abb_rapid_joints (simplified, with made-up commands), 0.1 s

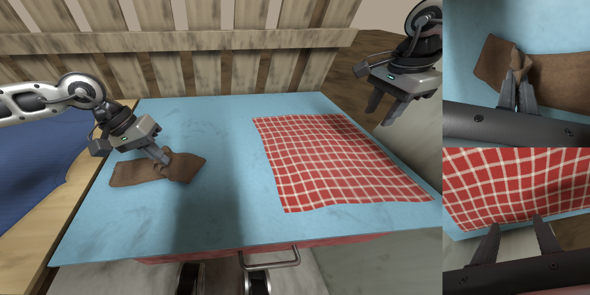R joints 107 58 -96 86 -95 104 -71, 483 -393 276, 3 -24 -97, 99 12 0, 46. L joints 91 66 -93 120 -73 68 -134, 369 173 190, -3 -45 -89, 7 89 -45, 5. Torso joints 288. Base. Head 3 46. Camera 120 4 504, 69 4 -72, 5 -100 0
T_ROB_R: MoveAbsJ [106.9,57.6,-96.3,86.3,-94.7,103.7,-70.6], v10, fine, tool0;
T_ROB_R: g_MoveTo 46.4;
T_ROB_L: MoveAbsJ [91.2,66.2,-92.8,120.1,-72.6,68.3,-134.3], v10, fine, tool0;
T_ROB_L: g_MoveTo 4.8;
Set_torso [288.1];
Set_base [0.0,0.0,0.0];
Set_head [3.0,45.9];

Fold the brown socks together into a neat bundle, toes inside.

T_ROB_L: MoveAbsJ [89.8,68.5,-92.9,119.9,-72.1,66.7,-135.2], v150, fine, tool0;
T_ROB_L: g_MoveTo 19.8;
Set_base [0.1,0.1,0.0];
